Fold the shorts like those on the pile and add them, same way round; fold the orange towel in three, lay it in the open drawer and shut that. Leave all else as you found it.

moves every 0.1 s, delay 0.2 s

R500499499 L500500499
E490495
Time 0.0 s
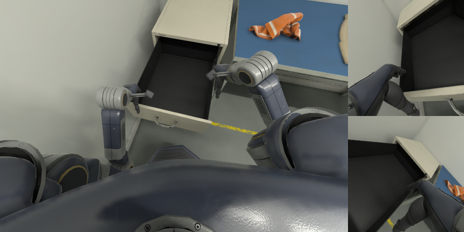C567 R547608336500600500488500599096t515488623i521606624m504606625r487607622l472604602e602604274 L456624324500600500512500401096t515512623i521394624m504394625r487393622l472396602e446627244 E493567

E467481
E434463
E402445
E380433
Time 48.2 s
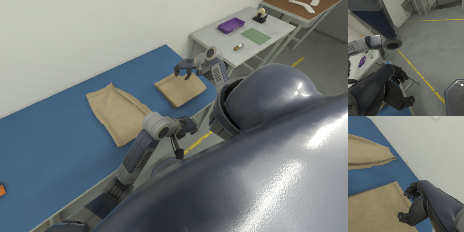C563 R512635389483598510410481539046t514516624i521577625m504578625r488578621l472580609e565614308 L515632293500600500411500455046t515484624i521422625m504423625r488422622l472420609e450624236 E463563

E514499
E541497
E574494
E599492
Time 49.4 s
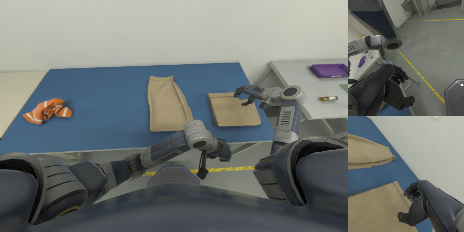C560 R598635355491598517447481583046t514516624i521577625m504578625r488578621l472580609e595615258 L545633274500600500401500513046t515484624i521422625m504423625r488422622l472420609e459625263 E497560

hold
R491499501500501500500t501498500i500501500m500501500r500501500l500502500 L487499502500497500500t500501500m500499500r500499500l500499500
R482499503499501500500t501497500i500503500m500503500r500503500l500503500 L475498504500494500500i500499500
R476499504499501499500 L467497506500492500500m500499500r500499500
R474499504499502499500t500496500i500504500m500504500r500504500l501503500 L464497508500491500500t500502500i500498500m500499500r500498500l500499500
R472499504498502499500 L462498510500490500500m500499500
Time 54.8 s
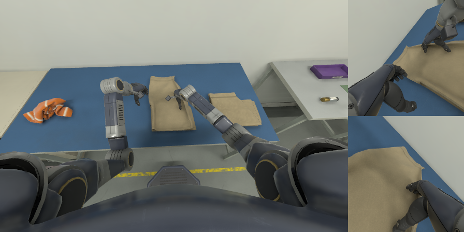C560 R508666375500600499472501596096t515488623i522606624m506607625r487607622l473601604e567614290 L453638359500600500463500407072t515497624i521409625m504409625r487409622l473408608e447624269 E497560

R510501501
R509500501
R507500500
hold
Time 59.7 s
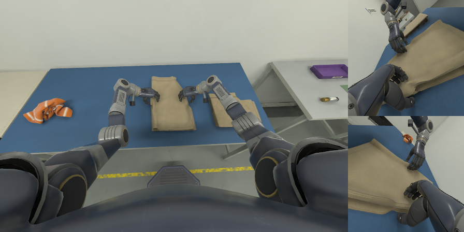C560 R522665376487599509402486515052t515513624i521580625m504580625r488581622l472583609e574605298 L463665373512599510405514472051t515487624i521420625m504419625r488419622l473417609e441612288 E497560

R500505499
L500505499
hold
hold
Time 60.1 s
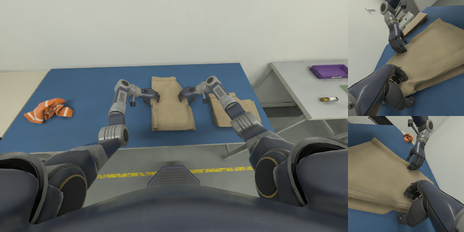C560 R522667377488599509402487514052t515514624i521580625m504580625r488581622l472583609e573605300 L463667374511599511405514471051t515486624i521420625m504419625r488419622l473417609e441612290 E497560

R499504499500500499500r500497500l500498500 L501504499500500501500r500503500l500503500
R498504500499500498500t500507500i500497500m500498500r500495500l500496500 L502503500499500502500t500493500i500503500m500502500r500506500l500506500
Rt501519498i499490499m500495499 L502503500499500502500t501481497i500510499m500505499r500506500
R498503499500500500500t501524496i499488498m500494498r500496500l500496500 L502503500t501476496i500512499m500506499
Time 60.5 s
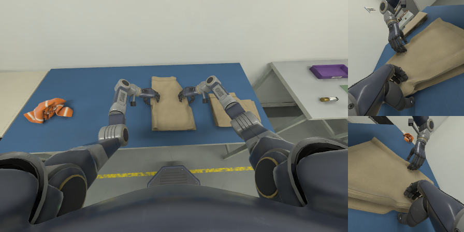C560 R522667377488599509402487515052t515514624i521580625m504580625r488581622l472583609e573605300 L463667374511599511405513471051t515486624i521420625m504419625r488419622l473417609e441612290 E497560

R497503498t502532492i499484497m500490498r500495500l500495500 L503502500t502469492i500517497m500510498r500504500l500504500
R497501498t503530489i500482496m500488498r500493500l500492500 Lt502474491i500517496m500512498r500506500l500506500
R498500498500500501500t502519493i500485497m500489499r500492500l500492500 L501500499501500499500t502483494i500515496m500510498r500508500l500508500
R498500498500500501500t500505498m500493499r500492500l500492500 Lt501496500i500510498m500507500r500508500l500507500
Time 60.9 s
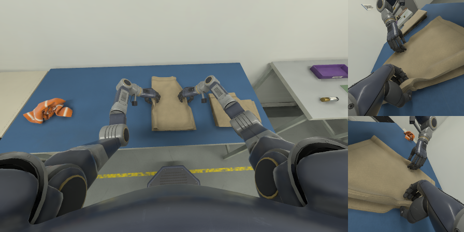C560 R521667377491599508402490515027t516531622i520571624m504575624r488576622l472578609e573604299 L464667374508599509405510471027t516469622i521428625m504424624r488425622l473423609e442611290 E497560

R499500499500500502500t499498502i500493499m500496500r500493500l500493500 L500500499500500498500t500504502i499506499r500507500l500506500
R499500499t499495503i500495500m500497500r500494500l500494500 L500500499500500498500t499505503i499505500r500505500l500505500
R499500499501500501500t499493504i500498500m500498501r500495500 L501500499501500499500t499506503i500503500m500503500r500505500l500505500
R499500499501500502500t499492504i500499501r500496500l501497500 L501500499501500499500t500506503i500501500
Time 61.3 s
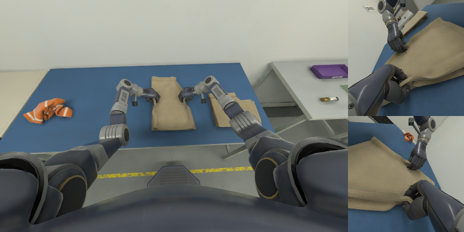C560 R520667376488599508402487515003t517546618i520562623m504565623r488566622l472567609e572605299 L465667374510599510405513471004t517455619i521437624m504434624r487435622l473433609e442611290 E497560

Rt499492503i500500501 Lt500506502r500503500
Rr500497500l500498500 Lt500505502i500500501m500500501r500503499l500502500
Rt500496501l500497500 Lt500505502i500499501
Rt500497501i500501500l500498500
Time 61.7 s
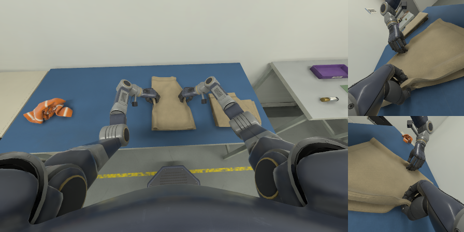C560 R519667377486599509402485515009t515538622i520561624m504563624r488560622l473562609e572605299 L466667374512599511405515472010t516462622i521439624m504436624r487439622l472438609e442611290 E497560

Rt500497501 Lt500502501m500501500r500502500l500501500
R500501499i500502501m500500501 L500501499l500501500
Rt500497501 Ll500501500
R500501499500499501500t500496501l500501500 L500501499500500498500t500502500r501500500
R500501499501499504500t500497501i501500500m500499500r500503500l500503500 L500501499501500495500t500501501m500501500r500497500l500497500
R500502499501500506500t500501500i500498499r500499500l500499500 L500502499502500494500t500497500i500501500r500501500l501500500
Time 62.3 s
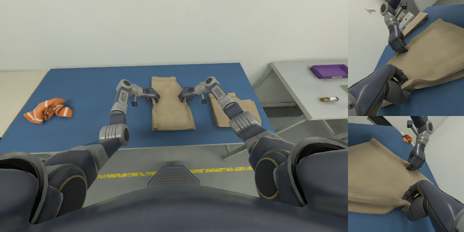C560 R519667377486599509402485515012t515535623i520561625m504563625r488558622l473560609e572605299 L466667375512599511405515472013t515466624i521438625m504437625r487442622l472440609e442611290 E497560

R500502499501500505500t501511497i500493498m500497499 L500503499502500495500t501487496i500506498m500503499r500501500
R499503499501500504500t503522492i499488496m501494498 L501503499501501495500t502475490i500513496m500507498r500502500l500502500
R499503500501500504500t504530485i499483493m501491496r500498500 L501503500501501496500t504468484i499517493m500510496r500502500
R500501499500499504500t504527486i499483493m501491496l500499500 L500501499501500496500l500501500
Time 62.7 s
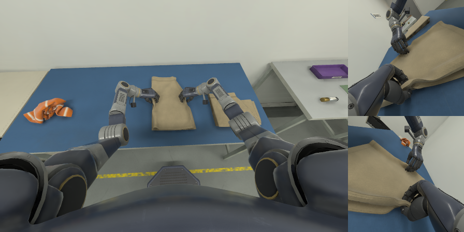C560 R519667377479597510403478514009t515537623i521559624m504562625r488558622l472560609e571606299 L466667375519597513406522472009t515463623i521440625m504437625r488441622l473439609e441611290 E497560

R500501498500499504500t504527486r500498500l500498500 L500501498502500496500i499517493m501509496l500501500
R499501499501500503500 Lt504473485m501510496r500501500l500502500
R499501499t504527486i501482493m500491497r500497499l500498500 L500501499500500499500i500518493
Ri501481493 Lr500502500
